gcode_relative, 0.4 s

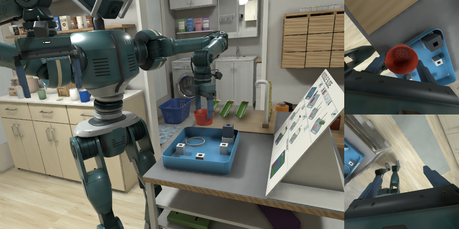R 369 -299 318, 0 0 -100, 0 -100 0, 110. L 359 229 117, -1 0 -100, 96 -28 -1, 80. Base. Camera 1027 -459 423, -75 59 -31, 64 77 -8

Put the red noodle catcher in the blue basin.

T2 G91 G1 X4.3 Y-48.7 Z-22.6 A-0.2 B0.0 C0.9 S70.6
